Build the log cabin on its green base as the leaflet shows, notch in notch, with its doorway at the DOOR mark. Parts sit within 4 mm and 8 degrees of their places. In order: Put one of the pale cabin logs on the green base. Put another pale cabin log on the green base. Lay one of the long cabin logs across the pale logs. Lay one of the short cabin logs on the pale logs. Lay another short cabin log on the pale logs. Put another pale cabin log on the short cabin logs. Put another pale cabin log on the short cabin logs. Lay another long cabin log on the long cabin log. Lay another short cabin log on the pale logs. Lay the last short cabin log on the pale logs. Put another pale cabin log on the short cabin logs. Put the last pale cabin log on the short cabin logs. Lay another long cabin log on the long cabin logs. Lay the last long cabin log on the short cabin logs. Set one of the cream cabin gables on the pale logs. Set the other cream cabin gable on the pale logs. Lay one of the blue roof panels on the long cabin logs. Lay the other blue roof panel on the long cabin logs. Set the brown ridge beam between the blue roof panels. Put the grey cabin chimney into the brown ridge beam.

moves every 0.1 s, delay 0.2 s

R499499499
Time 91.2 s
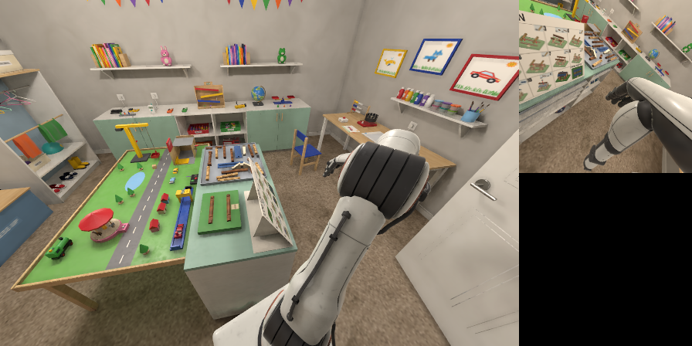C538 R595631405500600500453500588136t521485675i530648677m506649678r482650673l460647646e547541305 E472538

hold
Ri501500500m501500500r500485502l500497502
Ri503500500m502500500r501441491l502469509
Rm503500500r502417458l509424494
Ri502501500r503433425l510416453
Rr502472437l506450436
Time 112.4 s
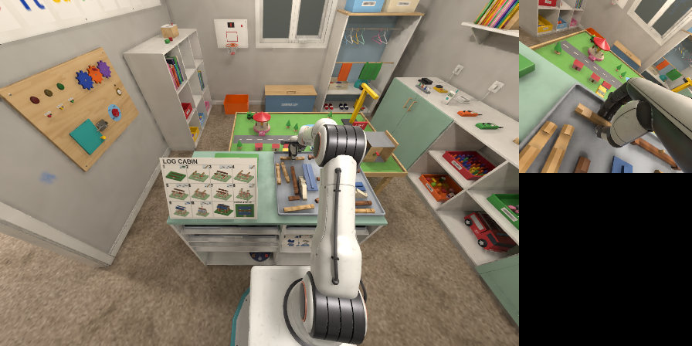C548 R554683454500600500502500600017t521546676i534584678m509584678r486557587l470557578e547564333 E500548

R499493499
R498482498500499500500t502514496r499501496l500501497
R489477497500495500500
R475482493500489500500
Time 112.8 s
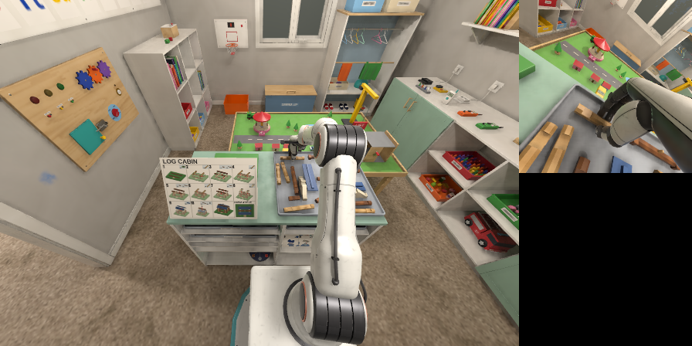C548 R553682454500600500503500600017t521545677i534584678m509584678r486558583l470558575e547563333 E500548

R463490491500484500500r500502499l500501499
R459495490500483500500
R458496490500482501500
R458497490499482501500
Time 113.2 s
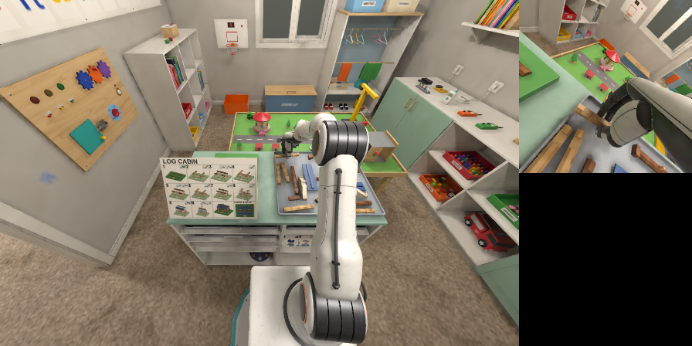C548 R544675452501600500488500599017t522546677i534584678m509584678r486559580l469559573e544559329 E500548

R459497490499483501500
R458497490499483501500
R459497490500482501500
R458497490500482501500
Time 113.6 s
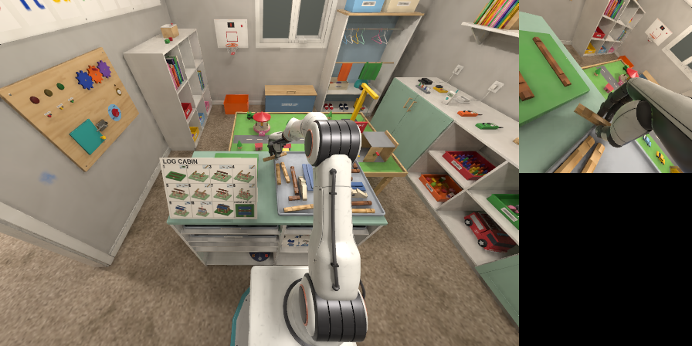C548 R525673448501600500462500592017t522546677i534584678m509584678r486560580l469559572e540558329 E500548

R458497490499482501500
R458497489499483501500
R459497489500483502500
R459496490500482502500
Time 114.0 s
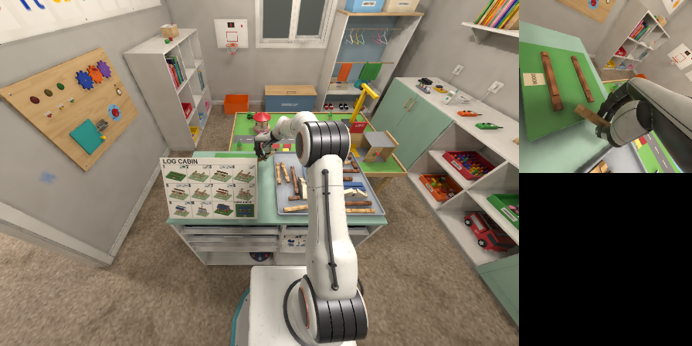C548 R507672444502600500438501579017t522546677i534584678m509584678r486560580l469559572e535559330 E500548

R459497490499482501500
R459498490499483501500
R459497490500483501500
R459497490500483501500
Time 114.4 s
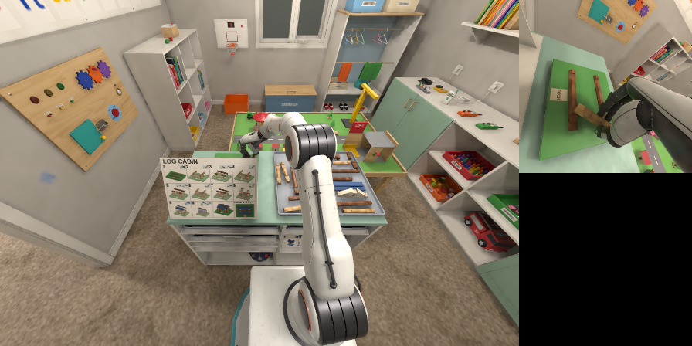C548 R485671439501600500417501556017t522546677i534584678m509584678r486560580l469559572e529562331 E500548

R460496490499483501500
R459497490499482501500
R459497490500482501500
R459497490500483501500
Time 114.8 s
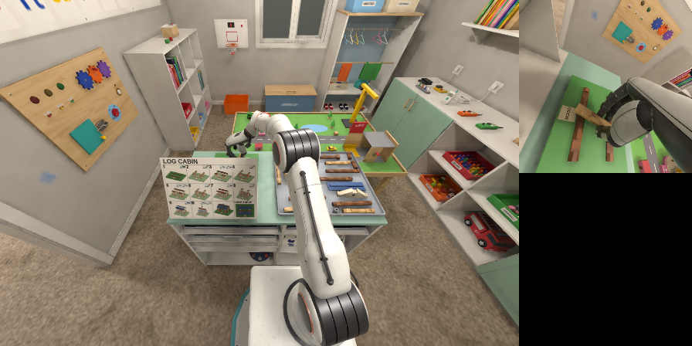C548 R469670436501600500407501536017t522546677i534584678m509584678r486560580l469559572e522568334 E500548

R464496491499485501500
R473497493499489501500
R484498495500493501500
hold
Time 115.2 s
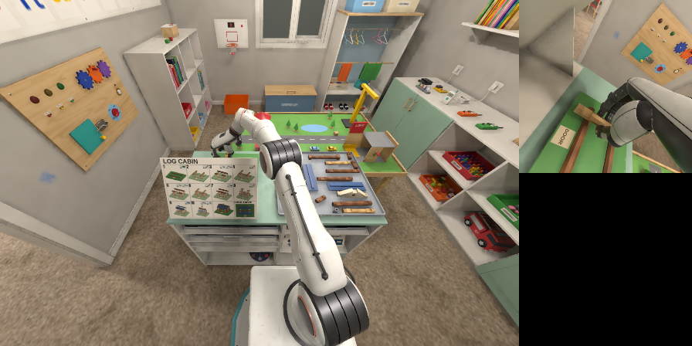C548 R451669432501600500400501510017t522546677i534584678m509584678r486560580l469559572e514578338 E500548

hold
R501499499
hold
hold
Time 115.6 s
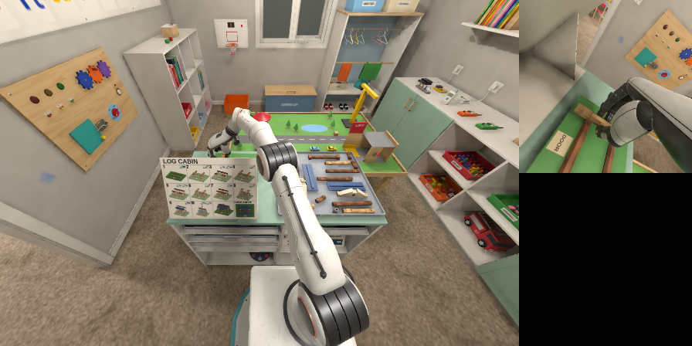C548 R447669431500600500400500503017t522546677i534584678m509584678r486560580l469559572e512581339 E500548

B501500500
B509500500
B521499500
B527499500
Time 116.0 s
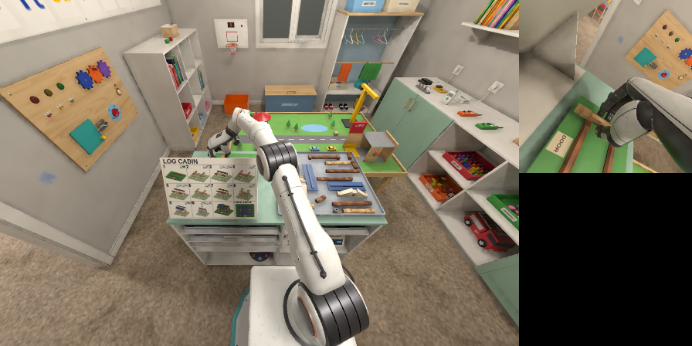C548 R447669431500600500400500504017t522546677i534584678m509584678r486560580l469559572e512581339 E500548

B521500500
hold
hold
hold
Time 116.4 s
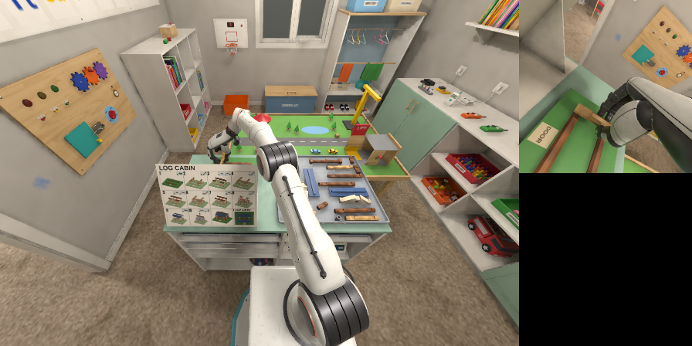C548 R447669431500600500400500504017t522546677i534584678m509584678r486560580l469559572e512582338 E500548

hold
hold
hold
hold
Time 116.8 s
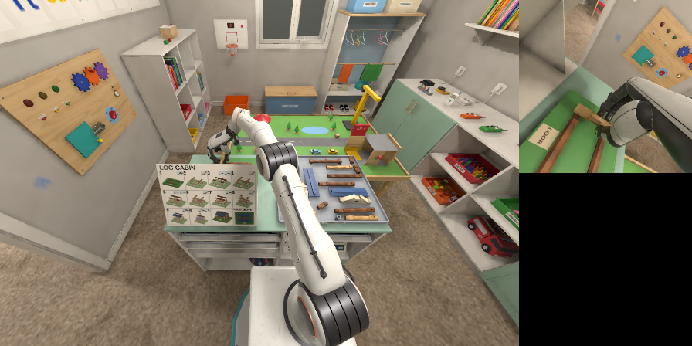C548 R447669431500600500400500504017t522546677i534584678m509584678r486560580l469559572e512581339 E500548

R502508500
R502516501
R502513500
hold
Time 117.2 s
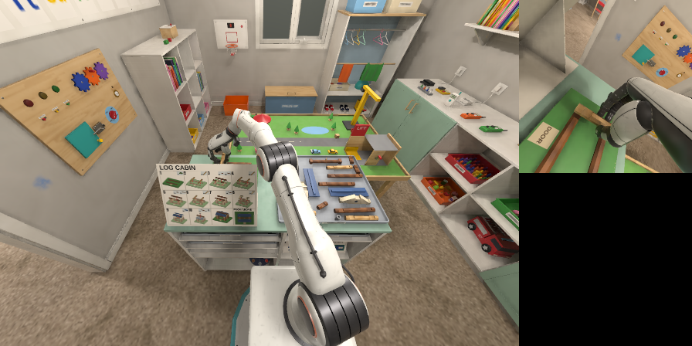C548 R447670432500600500400500504017t522546677i534584678m509584678r486560580l469559572e512582340 E500548

hold
hold
R500495497
R500493494
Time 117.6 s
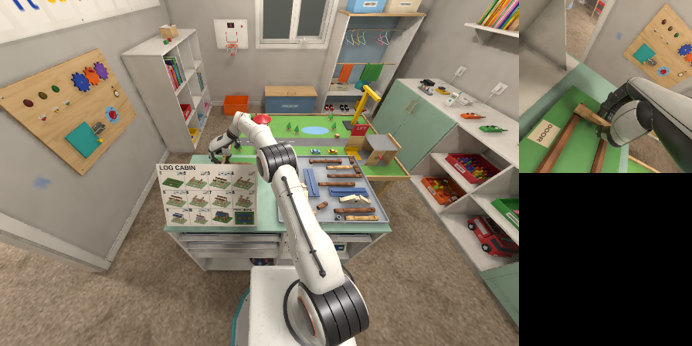C548 R447674432500600500400500504017t522546677i534584678m509584678r486560580l469559572e512584340 E500548

R500496491
R500503490
R500503493
hold
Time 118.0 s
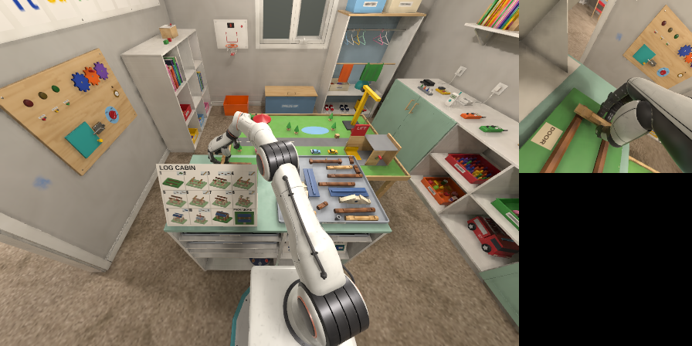C548 R447673429500600500400500504017t522546677i534584678m509584678r486560580l469559572e512580339 E500548

hold
hold
R500505499
R499510499
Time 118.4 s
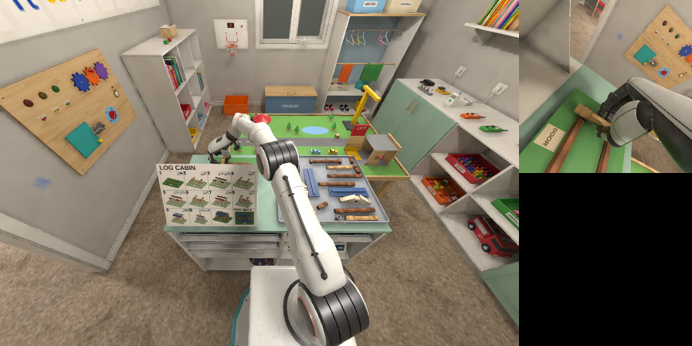C548 R447673428500600500400500504017t522546677i534584678m509584678r486560580l469559572e512579338 E500548

R499511499
R500507499
R501504499
hold
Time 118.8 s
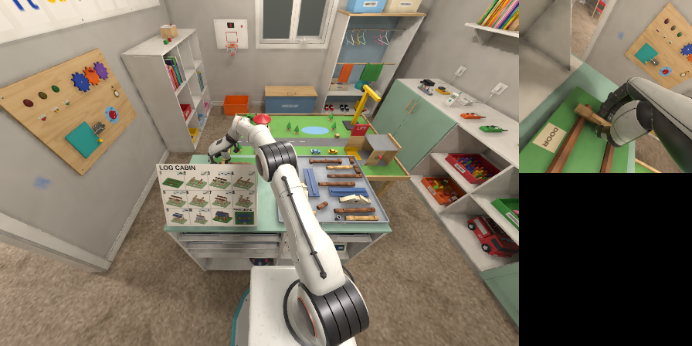C548 R446678428500600500400500504017t522545677i534584678m509584678r486560580l469559572e512581339 E500548

hold
Rt501511497i499495498m500496498
Rt500504499i500498499m500499499
Rt500499500i500501500m500501500
Rt500499500i500501500m500501500
Rt500498500i500502500m500502500
Rt500498500i500503500m500503500
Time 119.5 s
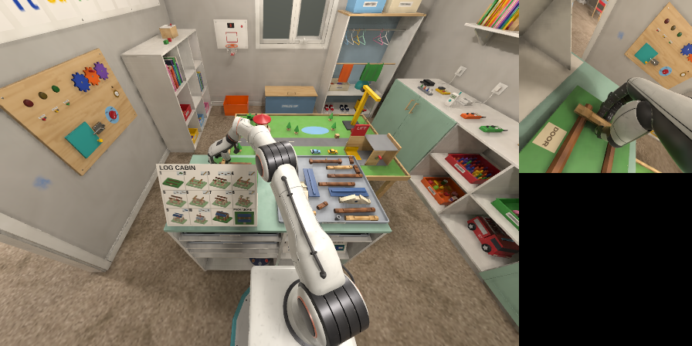C548 R446678428500600500400500504019t522544677i534584678m509585678r486560580l469559572e512581339 E500548

Rt500495500i500506500m500506500r500499502l500499502
Ri500506500r500498506l500500504
Rr500499505l500499505
Rt500499500r500498509l501497508
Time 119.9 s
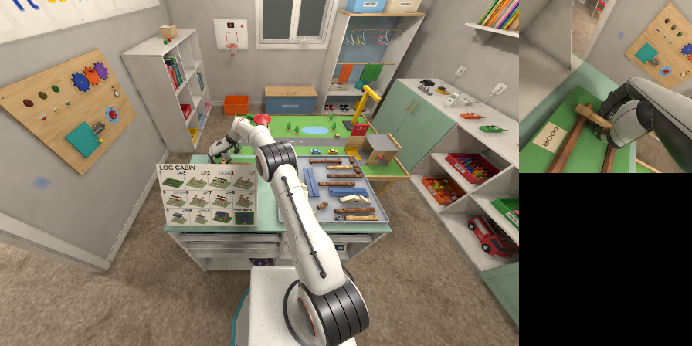C548 R446679428500600500400500504024t521542677i534587678m509587678r486560580l469559572e512582339 E500548

Rt500501500
Rr500499506l501499503
Rl501500502
Rr500500502l501500502
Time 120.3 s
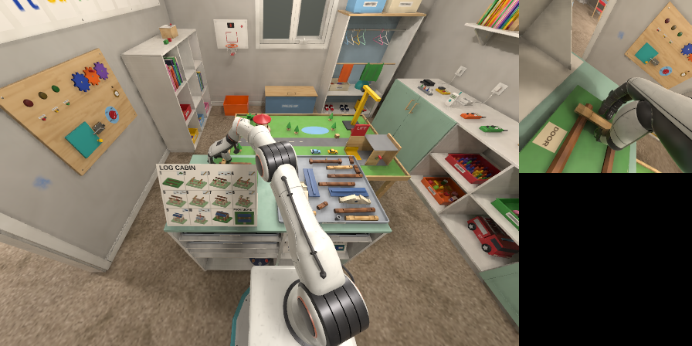C548 R446679428500600500400500504032t521538677i534592678m509591678r486557590l469556582e512581339 E500548

R501497499i500499500
R501487499t500501500
R503477499t500502500
R515474500500503500500
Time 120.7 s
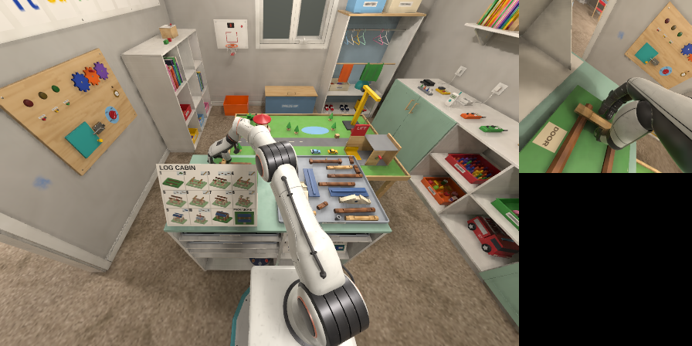C548 R446678428500600500400500504031t521539677i534592678m509591678r486557594l470556584e512581339 E500548

R530479500500507500500
R542488500500510500500
R550495500500512500500
R553499501499513500500
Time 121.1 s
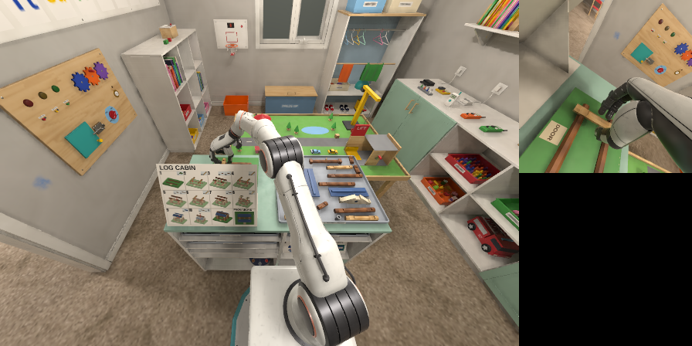C548 R453669428500600501400500509029t522541677i534591678m509592678r486557594l470556584e515573336 E500548

R553500501499513500500
R552501501500513499500
R552500501500512499500
R553500501500512499500
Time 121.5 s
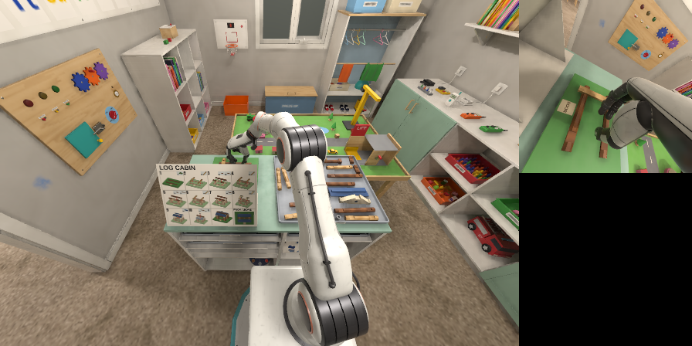C548 R475669429499600500404499528029t522541677i534591678m509592678r486557594l470556584e526562331 E500548

R553501501500513499500
R553501500500513499500
R552500501500512499500
R553500501500512499500
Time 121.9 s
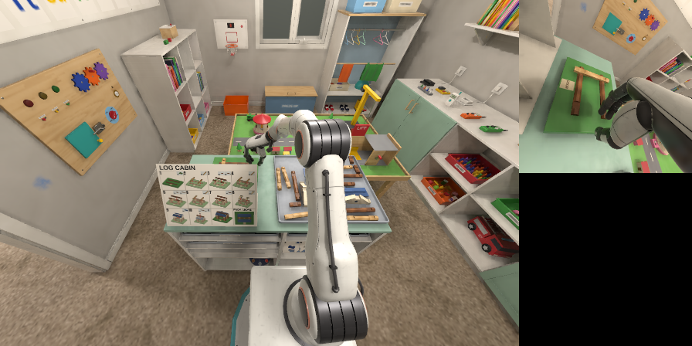C548 R498669430500600501412499547029t522541677i534591678m509592678r486557594l470556584e535556327 E500548

R552500501500513499500
R552501501500513499500
R552500501500512499500
R553500501500512499500
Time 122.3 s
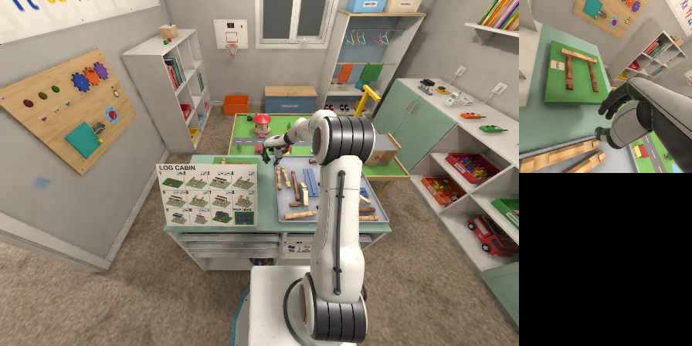C548 R521670430500600501423499563029t522541677i534591678m509592678r486557594l470556584e543553324 E500548

R553501501500513499500
R551501501500513499500
R552501501500513499500
R552501501500513499500
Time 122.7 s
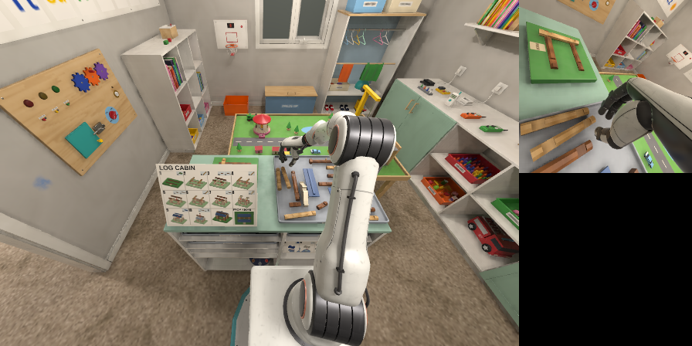C548 R544671431500600500436499577029t522541677i534591678m509592678r486557594l470556584e551552322 E500548

R552501501500512499500
R552500502500512499500
R553500502500513499500
R552501501500513499500
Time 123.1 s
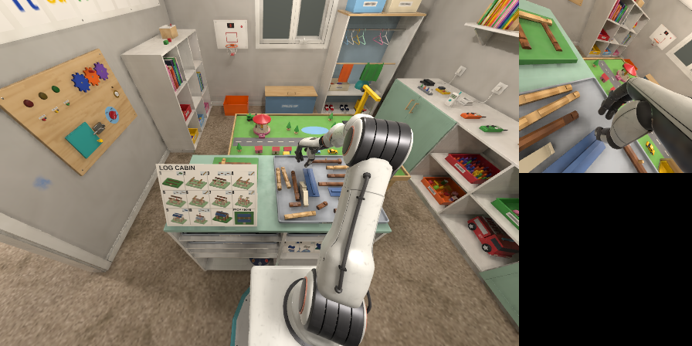C548 R565671431500600500451500587029t522541677i534591678m509592678r486557594l470556584e559553321 E500548

R551500501501513499500
R552500501501513498500
R552501501500513498500
R552500502500513499500
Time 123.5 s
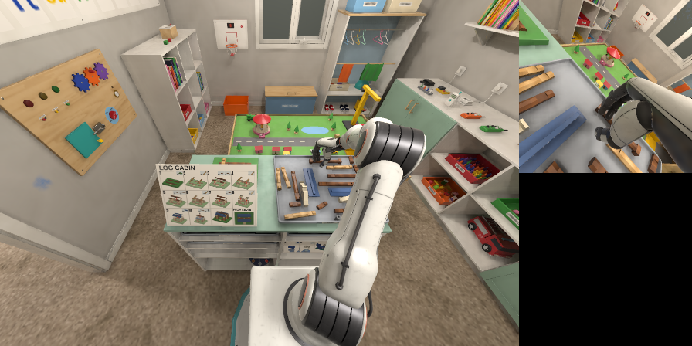C548 R588672432499600500469500595029t522541677i534591678m509592678r486557594l470556584e566556321 E500548

R549500502501512499500
R540500501501510499500
R529500500500507499500
R515499500500504498500
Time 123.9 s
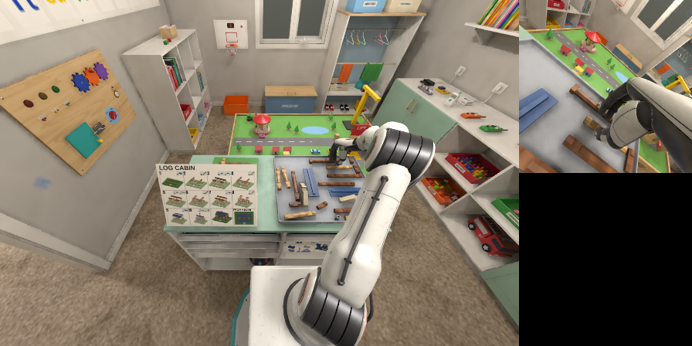C548 R611672432500600500488500599029t522541677i534591678m509592678r486557594l470556584e574561321 E500548

hold
hold
hold
hold
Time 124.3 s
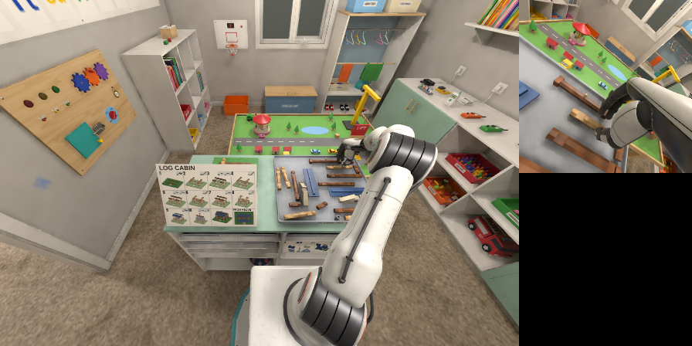C548 R622673432500600500498500600029t522541677i534591678m509592678r486557594l470556584e577563322 E500548

R498499500
hold
R498499499
hold
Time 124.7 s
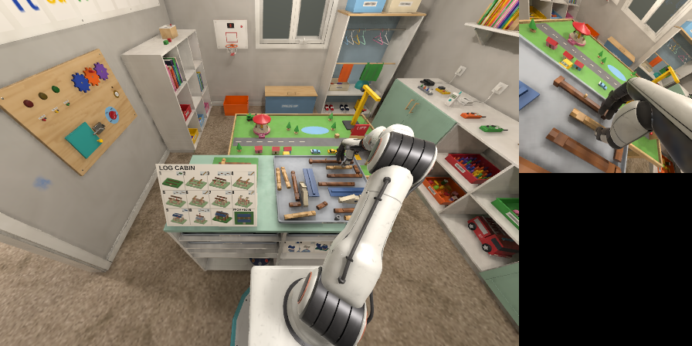C548 R622673433501600500497500600029t522541677i534591678m509592678r486557594l470556584e576563322 E500548

R499498499
hold
Rt500506500i500494500m500495500
Rt500511500m500490500
Rt500505500i499494500m500495500
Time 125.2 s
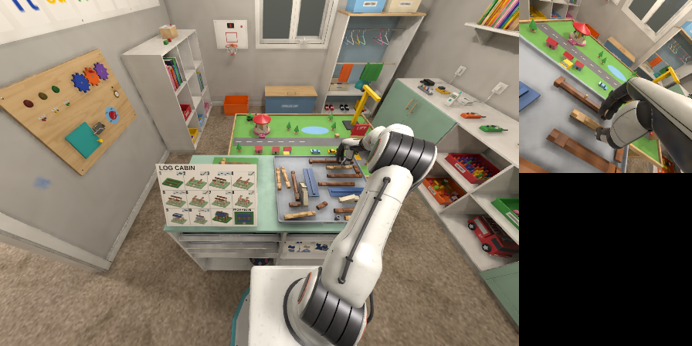C548 R621673433501600500497500600029t522541677i534591678m509592678r486557594l470556584e576563322 E500548

Rt500505500i499495500m500495500
Rt500503499i499497499m500499499
Rt500501500i500497500m500498500
Rt500502499i500498499
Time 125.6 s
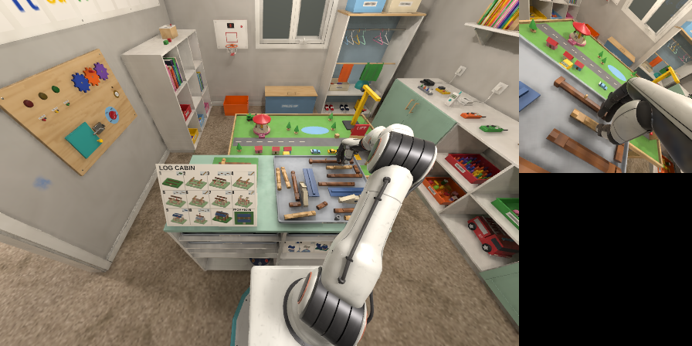C548 R621673433501600500497500600013t522549677i533584678m509584678r486557594l470556584e576563322 E500548

Rt500507498i500496499m500496499r500501497l500500498
Rt500501500i500499500m500499500r499500500l500500501
Rt500503499i500498500m500498499r500500499l500500499
Rt499496502i500502501m500501501r500500502l501499502
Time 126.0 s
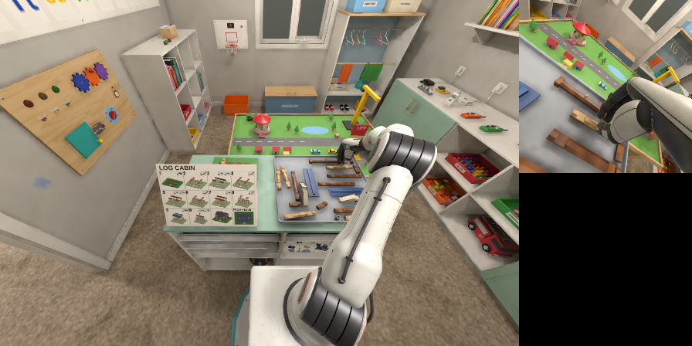C548 R621673433501600500497500600005t522554676i533580677m509581678r486557593l470556583e576563322 E500548

Rt500497501r500500501
hold
Rt500499500
R499503499
R499509499
R499514499
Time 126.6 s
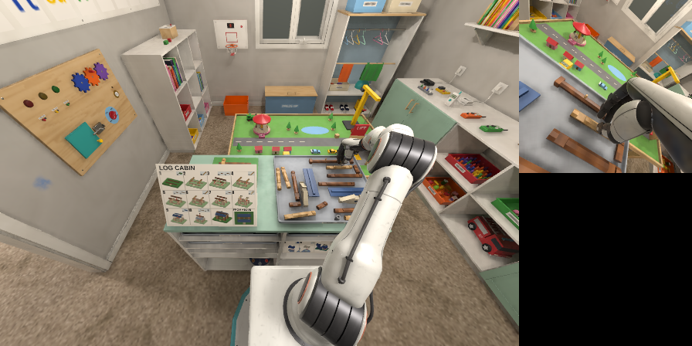C548 R621673433501600500497500600008t522552677i533581678m509581678r486557594l470555585e576563322 E500548

R500515499501501500500
R497512497
R492506494
R489500493500500500500
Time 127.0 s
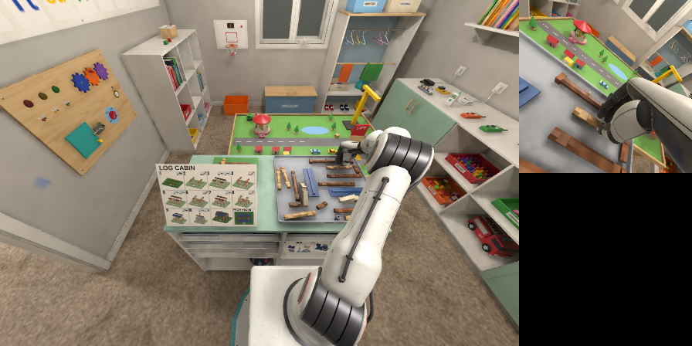C548 R621678433501600500498500600008t521552677i533581678m509581678r486557594l470555585e577565323 E500548

R488500492
R491500494i501500500
hold
hold
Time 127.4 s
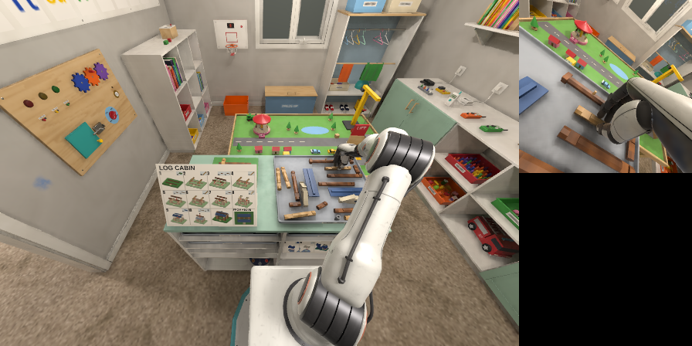C548 R618680430501600500498500600009t521551677i533581678m509581678r486557594l470555585e575562322 E500548

Ri500500499m500500499
Rt500501500
Rt500495500i500506499m500506499
Rt500488500i500512500m500512500
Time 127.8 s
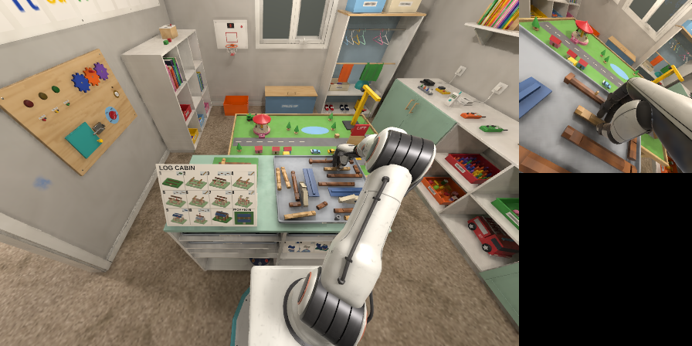C548 R617680430501600500498500600009t521551677i534581678m509581678r486557594l470555585e575562322 E500548

Rt501487500i500510501m500510501
R500498499t500494500i500504501m500504501
hold
Rt500502500
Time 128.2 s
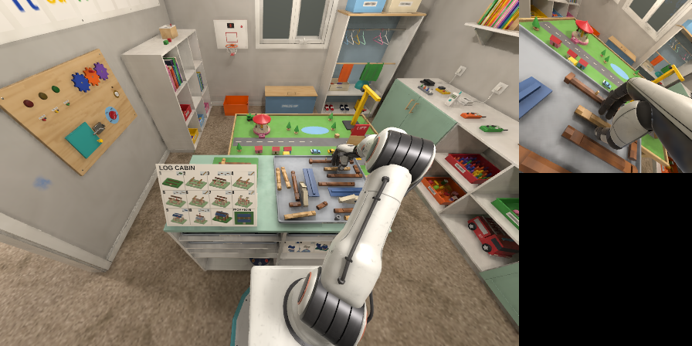C548 R616680430501600500498500600030t521541677i534592678m509592678r486557594l470555585e575562322 E500548

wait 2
R500499499
hold
R500499499
R500499499
R500502499
R500506499
R500507499
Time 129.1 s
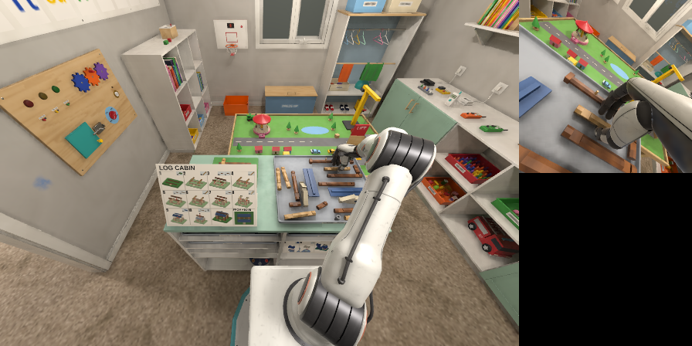C548 R617680430501600500498500600029t521541677i534592678m509592678r486557594l470555585e575562322 E500548

hold
hold
hold
R500499500
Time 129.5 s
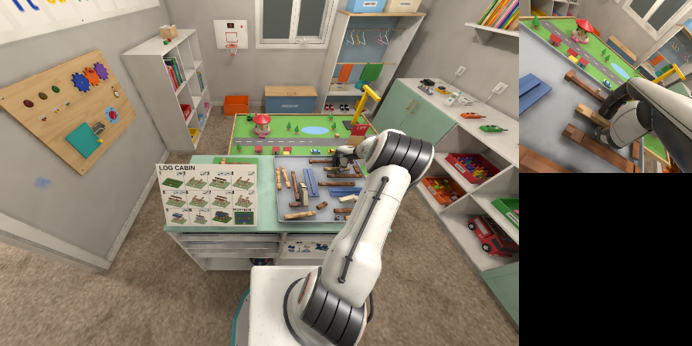C548 R617683430500600500498500600029t521541677i534592678m509592678r486557594l470555585e576563323 E500548

Rt500503500i500496500m500497500
Rt500505500i500494500m500495500
Rt500505500i500494500m500495500
Rt500505500i500494500m500495500
Rt500499500i499499500m500495500
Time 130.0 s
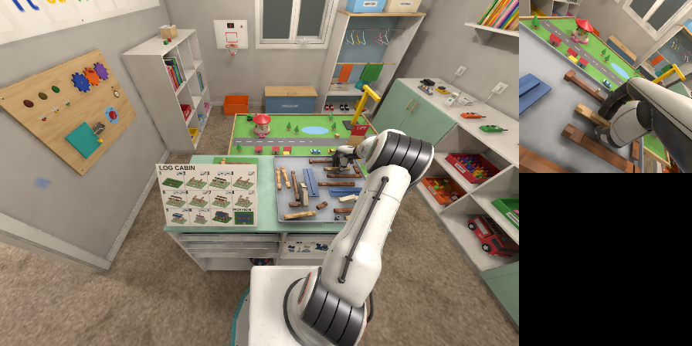C548 R617683430501600500498500600023t522544677i534588678m509589678r486557594l470555585e576563323 E500548

Rt500503499i499497499m500499499
Rt500509497i499495498m500498498r500500498l500501498
Rt501515496i499494498m500496498r500500496l501500496
Rt502515496i499493498m500494498r500500496l501501496
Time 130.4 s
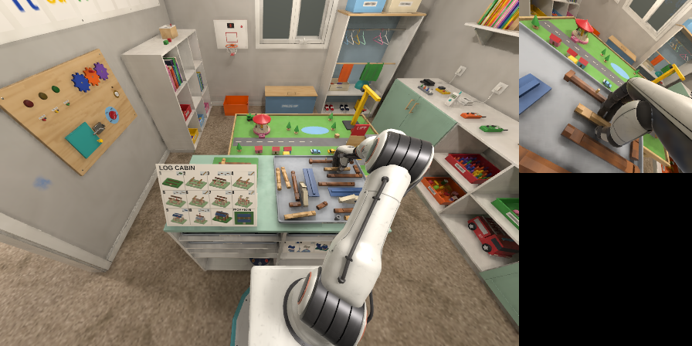C548 R617683430501600500498500600020t521544677i534585679m509585679r486557594l470555585e576563323 E500548

Rr500500496l501501496
R499497499r500500496l501501496
R499488499r500501496
R497478499500499500500m499494497r500501496l500501497
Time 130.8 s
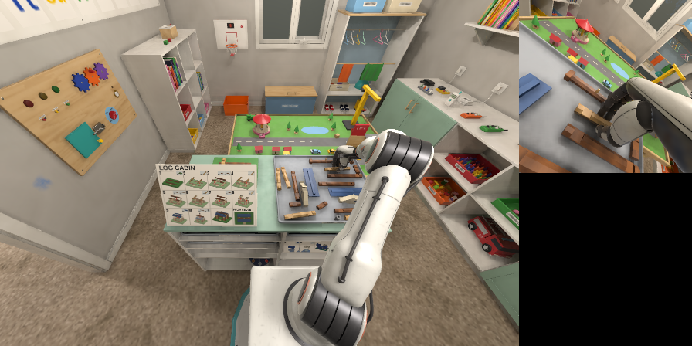C548 R617683430501600500498500600017t521547676i534585678m509586678r486557589l470556580e576563323 E500548

R485474498500495500500r500501496l500501497
R471478498500491500500
R459487498500488500500r499501496l500501497
R452494498499485500500
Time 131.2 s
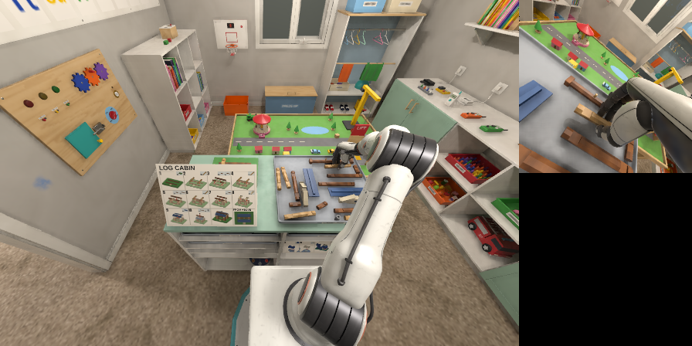C548 R614675430501600500495500600017t521546676i534584678m509585678r486558584l470558576e573559320 E500548

R449498497499484500500
R448499497500483501500r500502499l500501499
R447499497500483501500
R448499498500483501500
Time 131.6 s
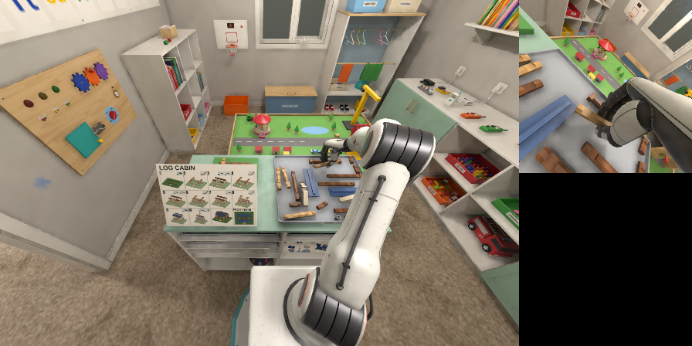C548 R598672429502600500477500597017t521546676i534584678m509585678r486558581l469559573e567555319 E500548

R448499498499483501500r499502499
R448498498499483501500
R448498498500484501500
R449499497500484502500
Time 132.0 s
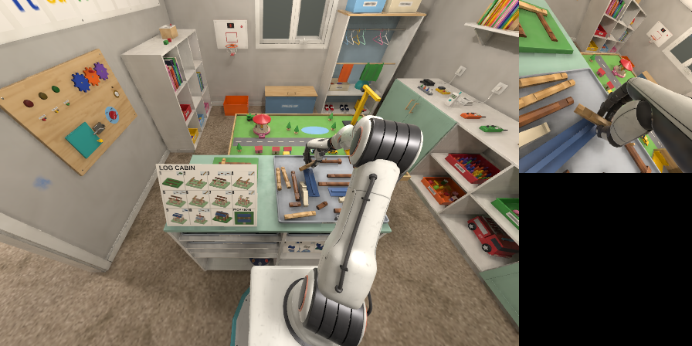C548 R572672429502600501450500587017t521546676i534584678m509585678r486560580l469560572e560553320 E500548

R448499497500484502500
R449499498500484501500
R448498498500483501500
R449498498499483501500
